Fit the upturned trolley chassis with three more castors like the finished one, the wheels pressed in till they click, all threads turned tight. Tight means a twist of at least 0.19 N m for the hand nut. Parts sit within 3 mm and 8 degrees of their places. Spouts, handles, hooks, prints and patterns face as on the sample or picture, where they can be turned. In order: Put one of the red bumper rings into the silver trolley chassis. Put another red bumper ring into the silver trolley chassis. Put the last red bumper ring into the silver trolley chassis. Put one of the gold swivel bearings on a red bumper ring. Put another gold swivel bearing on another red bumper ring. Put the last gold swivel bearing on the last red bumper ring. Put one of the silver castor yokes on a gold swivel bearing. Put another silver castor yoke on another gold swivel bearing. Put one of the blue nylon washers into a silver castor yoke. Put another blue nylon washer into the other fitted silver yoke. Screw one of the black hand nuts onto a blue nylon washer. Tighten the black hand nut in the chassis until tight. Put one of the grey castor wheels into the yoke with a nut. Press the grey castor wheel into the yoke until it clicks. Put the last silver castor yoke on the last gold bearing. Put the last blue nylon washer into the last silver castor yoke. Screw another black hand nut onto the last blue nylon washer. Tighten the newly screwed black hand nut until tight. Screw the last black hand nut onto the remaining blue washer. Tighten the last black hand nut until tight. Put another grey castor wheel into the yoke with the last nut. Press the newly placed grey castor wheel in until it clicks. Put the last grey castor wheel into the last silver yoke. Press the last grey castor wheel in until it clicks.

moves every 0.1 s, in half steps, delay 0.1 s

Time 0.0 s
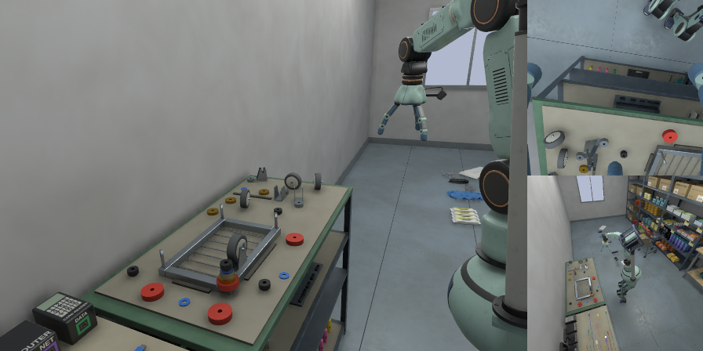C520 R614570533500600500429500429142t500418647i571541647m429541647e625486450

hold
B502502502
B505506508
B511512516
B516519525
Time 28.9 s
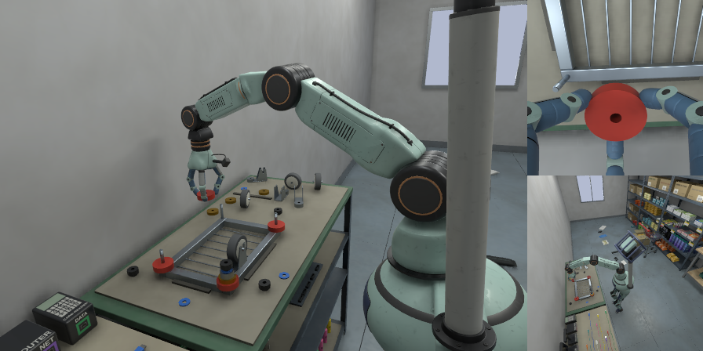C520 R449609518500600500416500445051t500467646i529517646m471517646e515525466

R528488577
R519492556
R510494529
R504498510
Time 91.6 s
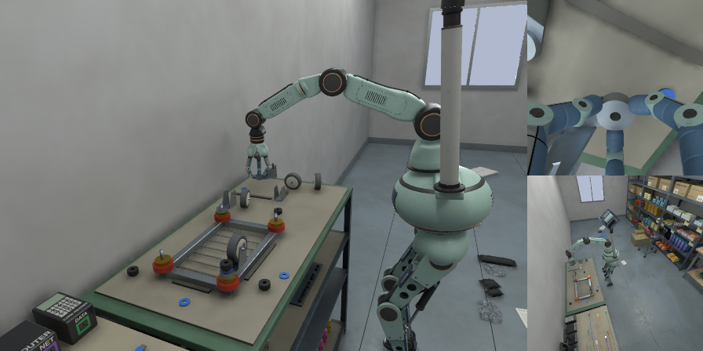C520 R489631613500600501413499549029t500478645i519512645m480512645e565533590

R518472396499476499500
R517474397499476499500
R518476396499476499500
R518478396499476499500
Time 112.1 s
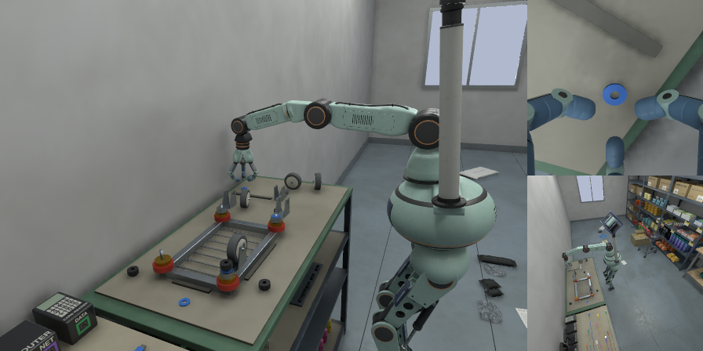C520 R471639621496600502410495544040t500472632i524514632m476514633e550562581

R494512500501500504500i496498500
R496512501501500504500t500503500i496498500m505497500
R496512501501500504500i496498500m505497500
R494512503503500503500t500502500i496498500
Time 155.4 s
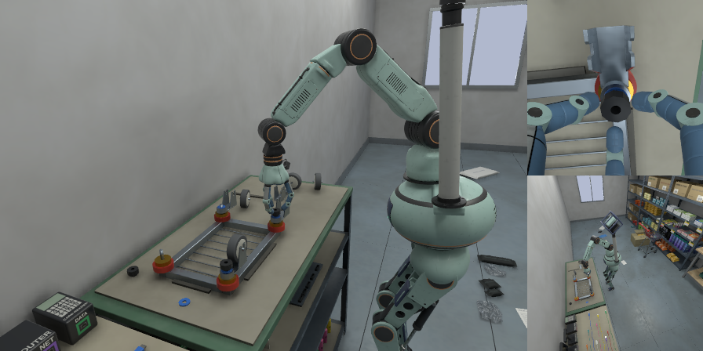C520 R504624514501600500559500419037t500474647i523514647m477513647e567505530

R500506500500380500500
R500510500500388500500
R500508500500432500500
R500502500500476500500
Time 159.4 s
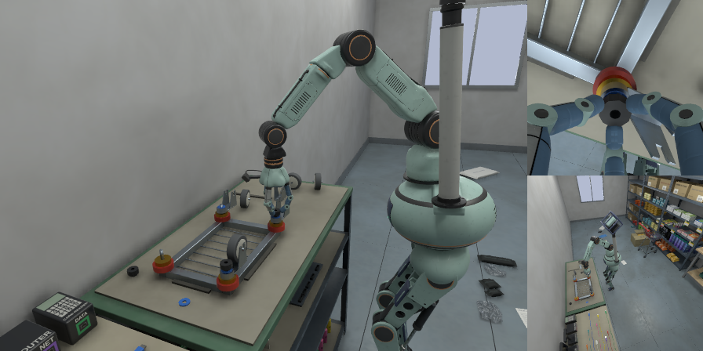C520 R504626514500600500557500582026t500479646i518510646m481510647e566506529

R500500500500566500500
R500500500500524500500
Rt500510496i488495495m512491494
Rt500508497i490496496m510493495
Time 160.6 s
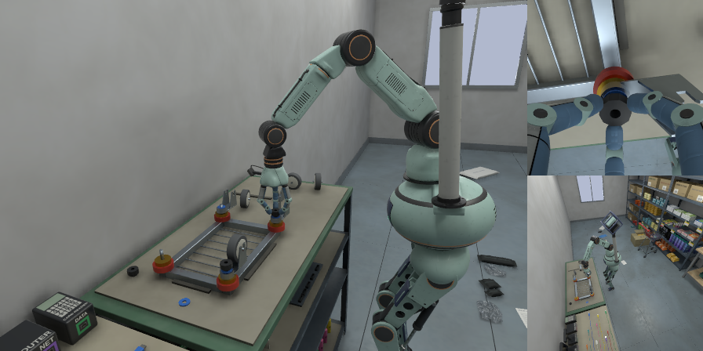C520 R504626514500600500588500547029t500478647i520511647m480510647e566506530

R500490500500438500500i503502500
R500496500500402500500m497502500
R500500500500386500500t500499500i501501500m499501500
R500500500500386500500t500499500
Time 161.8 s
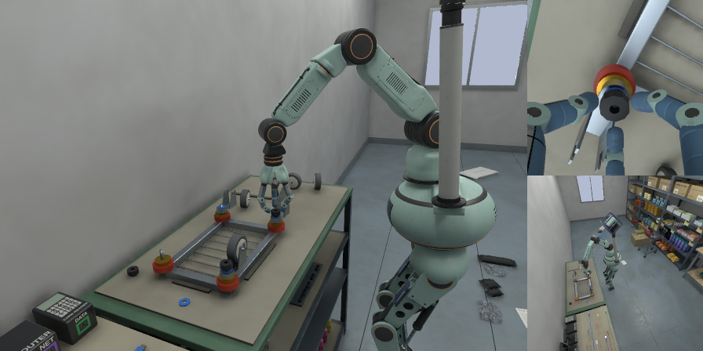C520 R504624514500600500407500537037t500474646i523513646m477513647e567505530

R500500500499384499500
R500500500500384500500
R500500500499382501500
R500500500500382500500
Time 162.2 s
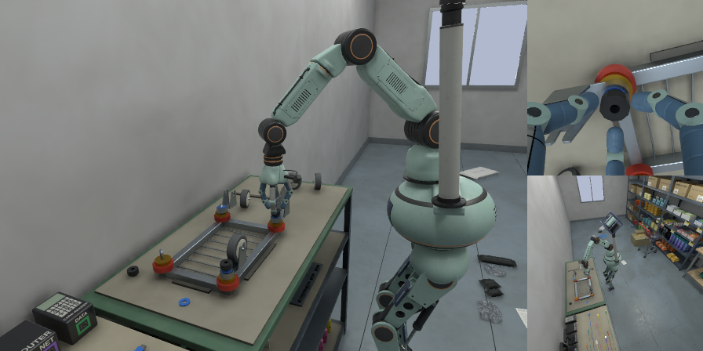C520 R504624514500600500412500453037t500474647i523513646m477513647e567505530

R500500500500384500500
R500502500499384499500
R500508500499382499500
R500512500500390500500
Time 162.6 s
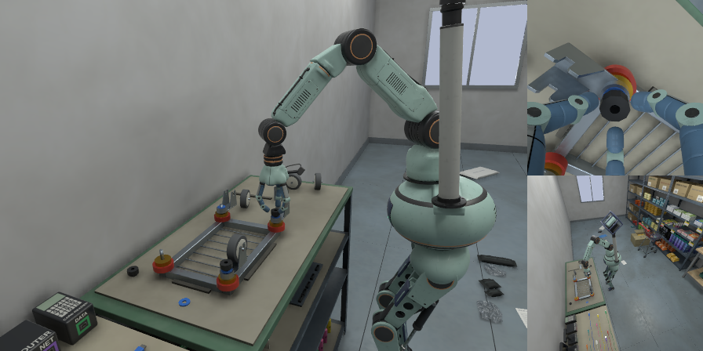C520 R504624514500600500480500402037t500474646i523513646m477513647e567505530

R500508500500434500500
R500502500500476500500
hold
hold
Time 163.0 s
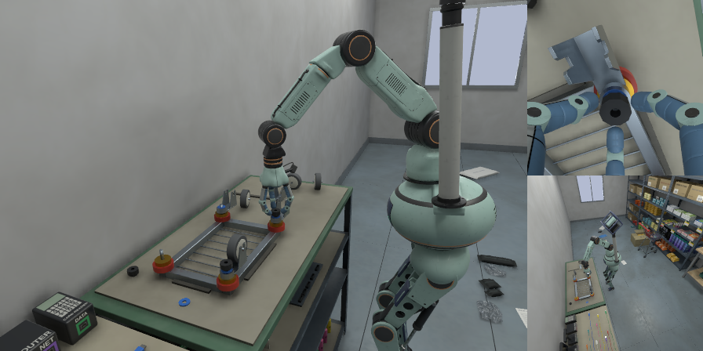C520 R504626514500600500521500402037t500474646i523513646m477513647e566506529

R500500500500504500500t500505500i496498500m505497499
R500500500500508500500
Rt500505500i496498500m505497500
R500500500500504500500t500501500i499500500m504498500
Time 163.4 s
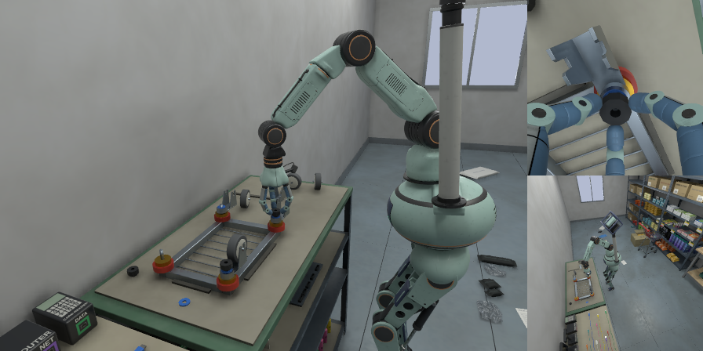C520 R504626514500600500518500402030t500477647i520512647m480511647e566506529

R500500500500504500500t500504498i494496497m505497497
R500502500500512500500t500510496i487493494m512493494
R500502500500548500500t500510496m511493494
R500500500500588500500
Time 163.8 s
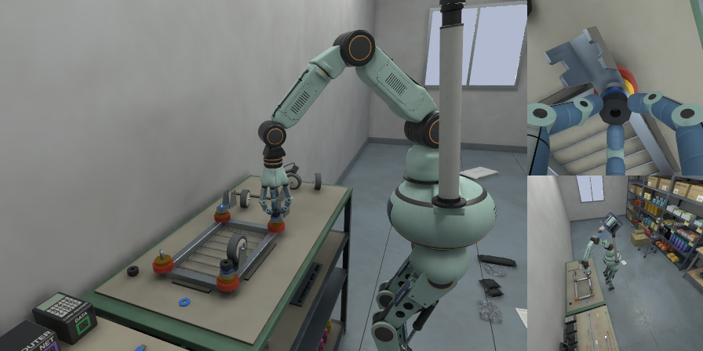C520 R504626514500600500509500400027t500479646i519511646m482511646e566506529

R500500500501608501500
R500500500501610501500t500510496i486493494m512492494
R500500500500610500500t500512495i485492493m514491493
R500500500500610500500t500513494i484491491m516491491
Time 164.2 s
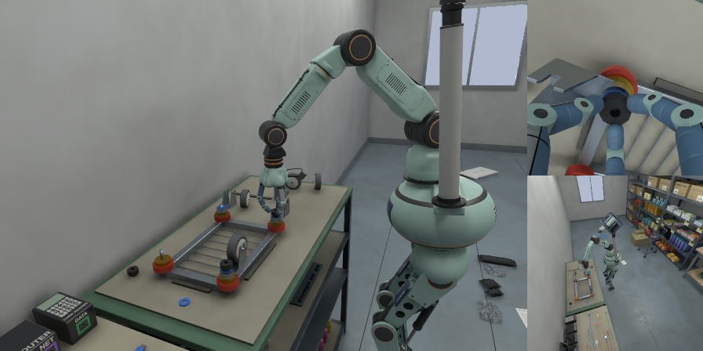C520 R504626514500600500436500423027t500479646i519511646m482510646e567506529

R500500500500612500500i484491492
R500500500500608500500
R500500500500586500500m515491492
R499500499500564500500
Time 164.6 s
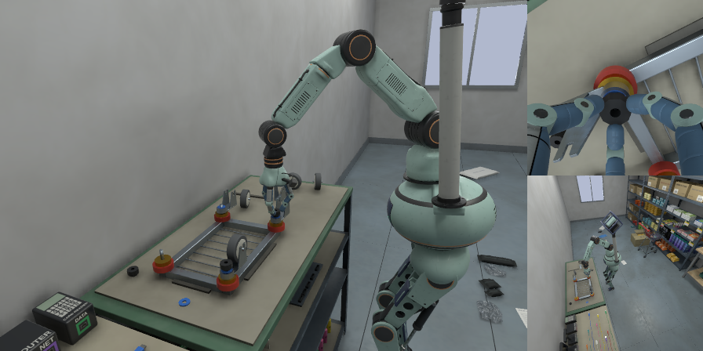C520 R504626514500600500400500492026t500479646i519510646m482510646e567506530

R499500499500554500500
R499500499500554500500
R499502499500554500500
R500504500500552500500t500510496i486496494m512490493
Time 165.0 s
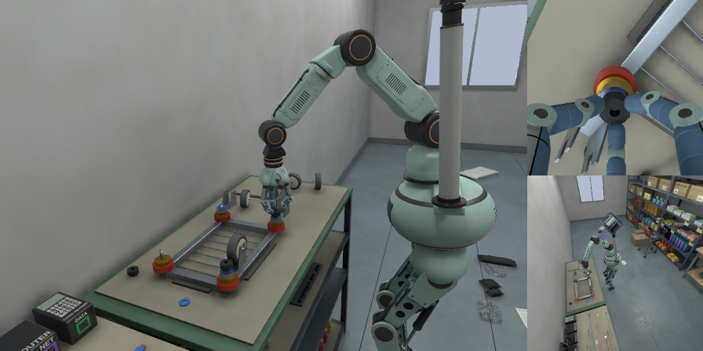C520 R503625514500600500406500534019t500483644i515507644m485510645e566506530

R501508501500552500500i489496495m510493495
R501508499501552499500t500507497m511492494
R501508499501554499500i487495494m512491494
R500508500500552500500
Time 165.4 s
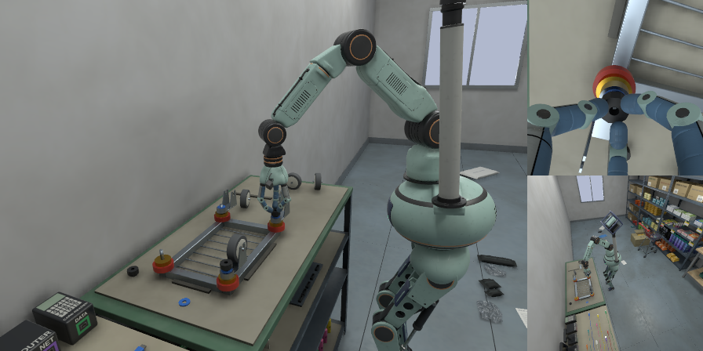C520 R503625514500600500426500567019t500484644i517505645m487513645e567505530

R500508500500540500500
R500508500500524500500
R500508500501518499500
R503508500501518499500
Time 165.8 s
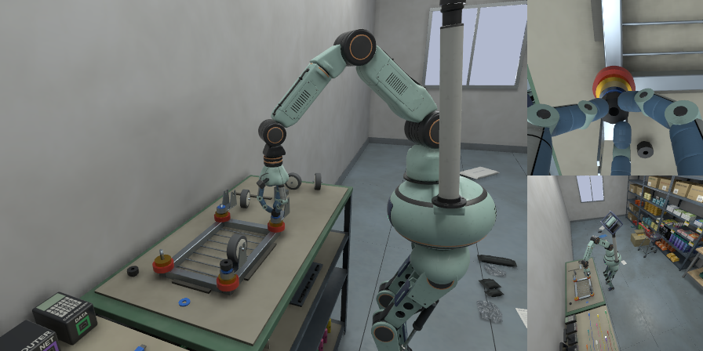C520 R503625514500600500445500584019t500484644i518501644m489515645e567505530

R503508500500518500500
R503508500500520500500
R501508501500532500500
R500508500501544499500
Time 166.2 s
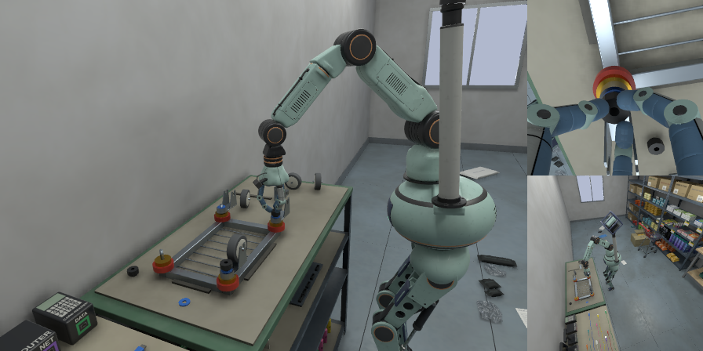C520 R503625514500600500459500591020t500485644i518500644m490517645e567505530

R501508501501538499500
R501508501500526500500
R503508500500520500500
R503508500501518499500
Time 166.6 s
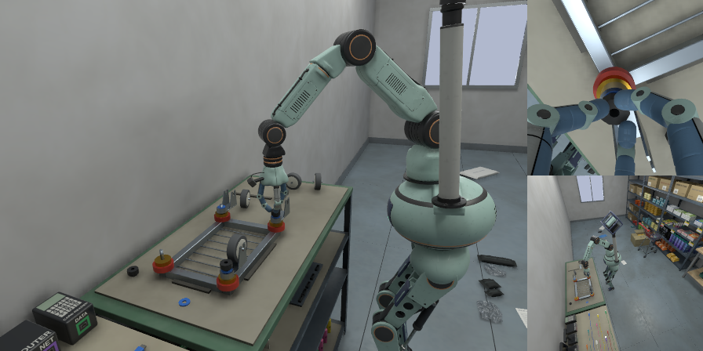C520 R503625514500600499482501598020t500485643i518498644m493519644e567505530

R501506501501518499500
R503506503501516499500
R504506502501510501500
hold
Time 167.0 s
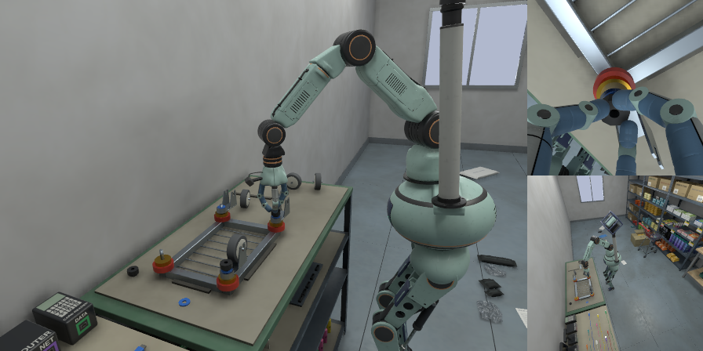C520 R503625514500600500494500600019t500485643i517496643m494520644e566506530

hold
Ri487503495m505483494
R504504502501498499500t500502499i491505497m501486496
R504498502501490499500t500494502i499510501m493491500
R504494502501474499500t500489503i506514503m486495502
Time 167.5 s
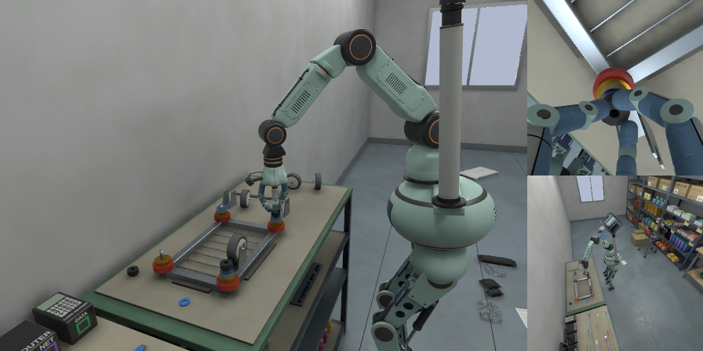C520 R503625514499600500494500600019t500485643i517497643m493520644e567505530

R503494500501438499500t500489503i508512503m485497503
R501496499500404500500t500493502i507509502m488499502
R500498500499390499500i503505501m494499501
R500500500499384499500
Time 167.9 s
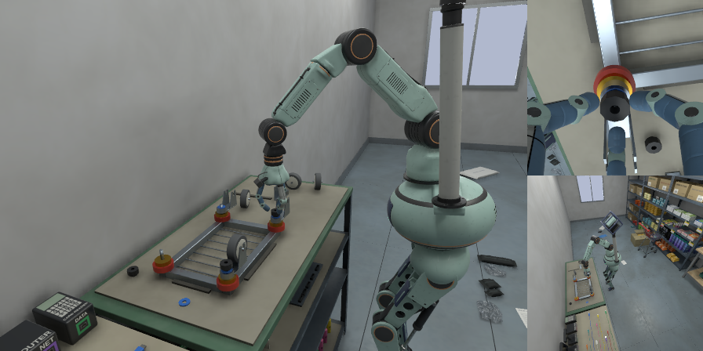C520 R504624514500600500444500583037t500474646i523512646m478514646e567505530

R500502500500386500500
R500504500500386500500
R500510500500388500500
R500516500499396499500
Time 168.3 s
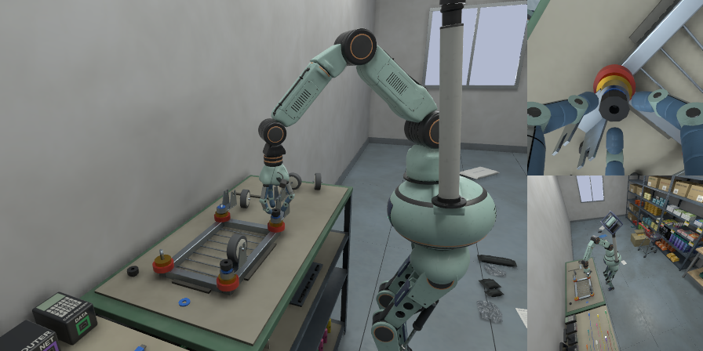C520 R503624514500600500401500512038t500473647i523513646m477513646e567505530

R501512501499434499500
R500504500500476500500
hold
hold
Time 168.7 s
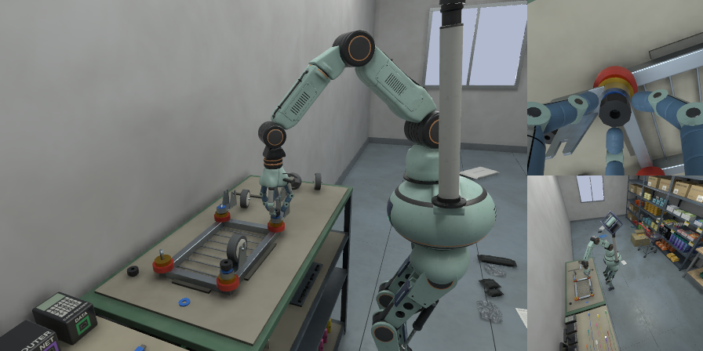C520 R504626514500600500404500472038t500473647i523513646m477513646e566506529

R500500500500504500500t500505500i496498500m504498500
R500500500500508500500
Rt500505500i496498500
R500500500500504500500t500500499i496498500m504498500
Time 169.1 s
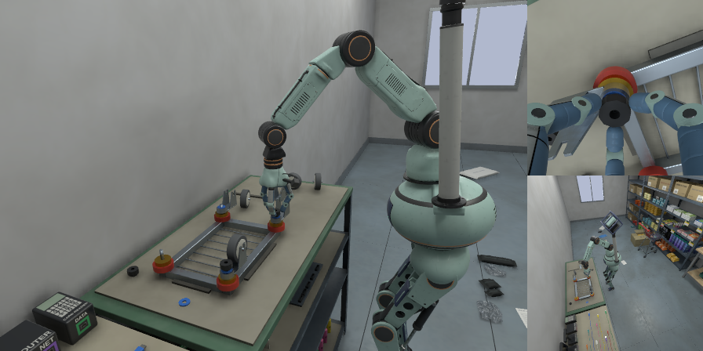C520 R504626514500600500403500475031t500477647i520512646m480512646e566506529

R500500500500504500500i496498500m504498500
R500500500500508500500t500506498i494497498m505497498
R500500500500524500500t500512496i489493494m511494494
R500500500500540500500t500515494i483491490m516490490
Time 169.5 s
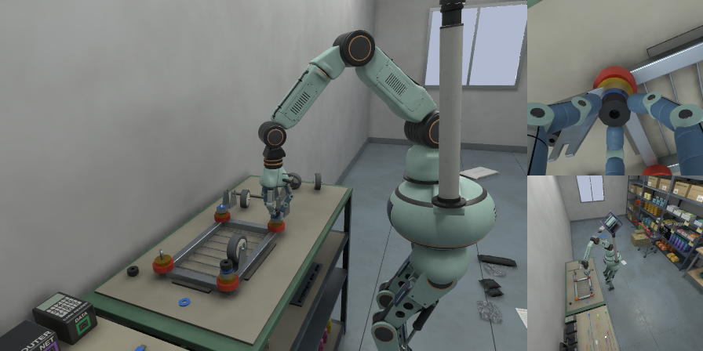C520 R504626514500600500402500481028t500478646i519511647m481511647e566506529

R500500500500546500500m515490491
R500500500500546500500m514489492
R500498500500546500500t500513495i483495492m512487493
R500498500501546501500i482497492
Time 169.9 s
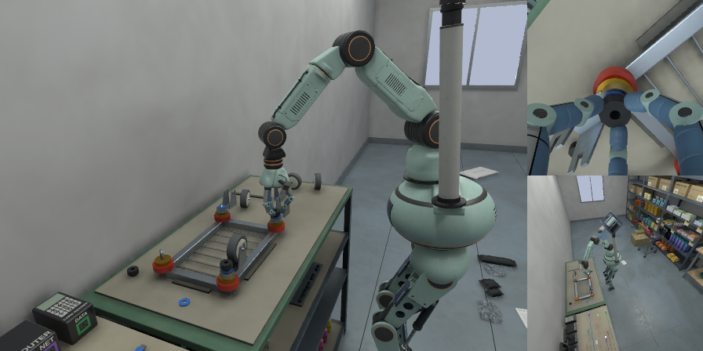C520 R504626514501600500401501514026t500479646i520507646m484514645e566506529

R500498500501548501500i481498492m510484493
R499498499500548500500i480500492m509483493
R497500500500536500500i480501492m508481492
R500500503500524500500
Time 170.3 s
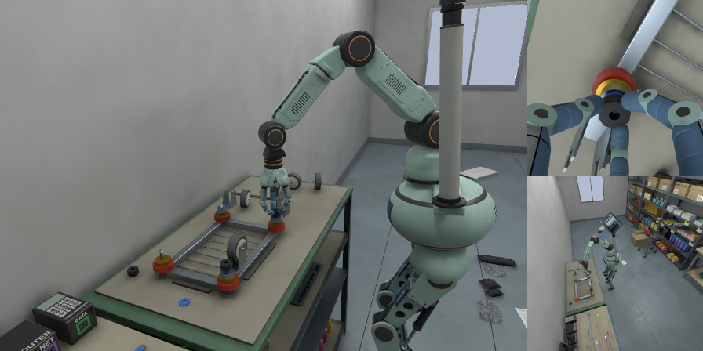C520 R503626514500600500411500546025t500479646i518505645m485515646e566506529

R503500503500518500500i482504493m508479491
R500500500500496500500
Ri481505493m507478491
Ri482506494m508478491
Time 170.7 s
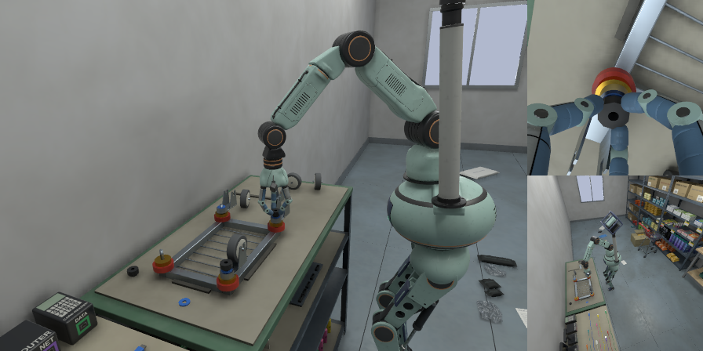C520 R503626514500600500413500549025t500479646i517506645m483515646e566506529

hold
hold
Rt500510496i491498496m507486494
R501498501500500500500t500503499i500496500m502496499
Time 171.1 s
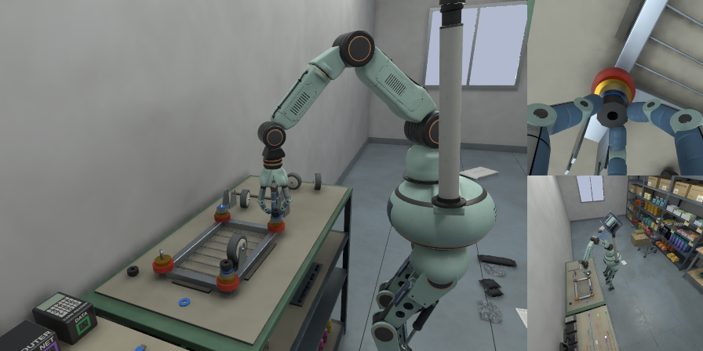C520 R503626514500600500413500549026t500478647i512515645m483513646e566506529

R503490503500490500500t500499499i503498500m499501500
R506486503500474500500t500497499i505499500m497502500
R506488503500442500500i504499500
R501494501500412500500i505499500
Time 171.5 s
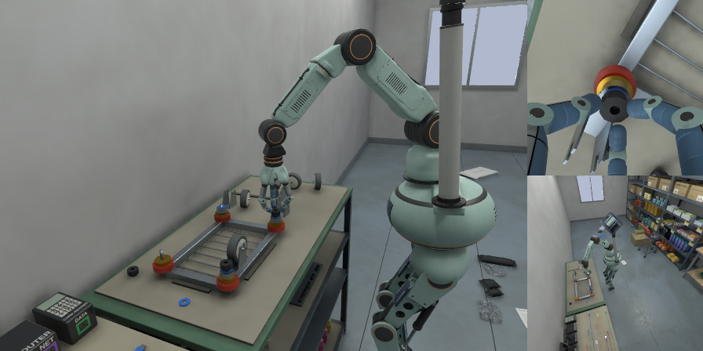C520 R504624514500600500406500535030t500476646i516513645m481514646e567505530

R499498501500398500500t500499501i505500501m498500501
R499500499499394499500t500499501i504500501m498499501
R500500500499392499500i503501501m498498500
R500500500499394501500
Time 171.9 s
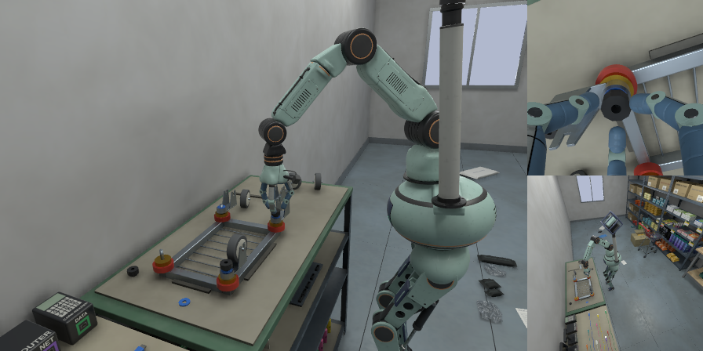C520 R504624514500600500408500461035t500474647i521513646m479515647e567505530

R500500500499394501500m499499500
R500500500500392500500
R500500500500394500500
R500500500500394500500
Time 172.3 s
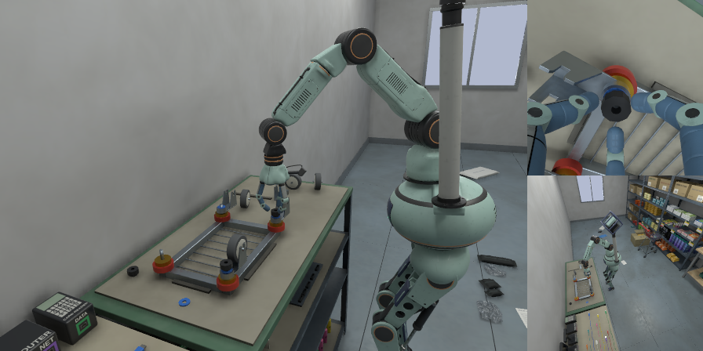C520 R504624514500600500464500407036t500474647i522513646m478513646e567505530

R500502500500394500500
R500504500500392500500
R500510500500394500500
R500514500500402500500
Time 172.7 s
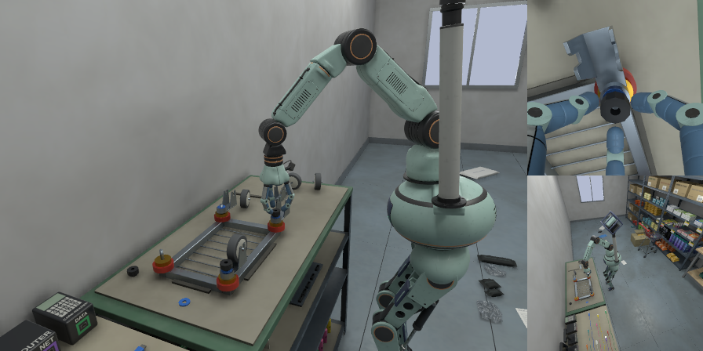C520 R504625514500600500542500409036t500474647i522513646m477513647e567505530

R500512500500438500500
R500504500499478501500
R500500500499496501500
R500500500500500500500
